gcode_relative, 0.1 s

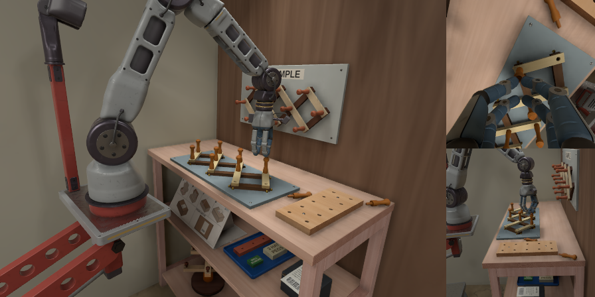R 740 -189 112, 0 -1 -100, -93 -36 0, 3, tips 18 -10 146, 18 9 146, -18 9 146, -18 -9 146. Base. Camera 18 -700 371, 69 67 -28, 70 -71 2

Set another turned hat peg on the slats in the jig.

G91 G1 X-0.4 Y-6.9 Z1.9 A0.5 B1.3 C1.3 S5.7
M100 (middle) 0.0 1.0 0.7
